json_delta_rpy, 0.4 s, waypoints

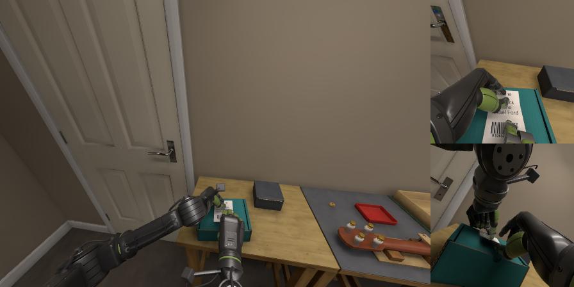R 443 30 963, 80 11 -59, 60 -6 80, 8, tips 15 29 124, 16 61 126, 6 44 73, -10 40 66, -21 40 58. L 520 46 947, 29 -57 -77, -90 -44 -1, 0, tips 15 -35 124, 16 -58 126, 6 -44 74, -10 -40 66, -21 -39 60. Base. Camera 111 14 1449, 87 13 -48, 15 -99 0

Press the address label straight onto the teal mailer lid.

{"right": {"position": {"x": -4.9, "y": -0.7, "z": 0.6}, "rotation": {"roll": 0.0, "pitch": 0.1, "yaw": 0.0}, "grip": 0.06, "thumb": {"thumb_x": 1.6, "thumb_y": 2.3, "thumb_z": 0.5}, "index": {"index_x": -0.3, "index_y": 0.5, "index_z": 0.0}, "middle": {"middle_x": 0.0, "middle_y": -0.1, "middle_z": 1.9}, "ring": {"ring_x": 0.0, "ring_y": 0.0, "ring_z": 0.1}, "little": {"little_x": -0.3, "little_y": 0.1, "little_z": 1.6}}, "left": {"position": {"x": -0.4, "y": 0.3, "z": -8.4}, "rotation": {"roll": 0.4, "pitch": 0.7, "yaw": 0.0}, "grip": 0.06, "thumb": {"thumb_x": -6.1, "thumb_y": 2.0, "thumb_z": 0.0}, "index": {"index_x": -2.0, "index_y": -7.0, "index_z": 1.1}, "middle": {"middle_x": 0.0, "middle_y": 0.1, "middle_z": 0.0}, "ring": {"ring_x": 0.0, "ring_y": 0.0, "ring_z": 0.1}, "little": {"little_x": 0.2, "little_y": 0.0, "little_z": 0.1}}, "base": {"forward": 0.0, "left": 0.2, "turn_left": 0.0}}
